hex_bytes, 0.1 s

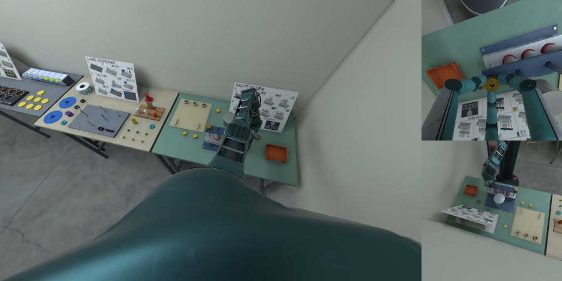R 217 701 437, 0 100 -1, -50 1 86, 23, tips 0 -20 152, 17 10 152, -17 10 152. Base. Camera 902, 0 87 49, 100 0 0

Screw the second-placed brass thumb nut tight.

8018048087F47FA7B1D7E8007C981484082081A7BF82081A800800800
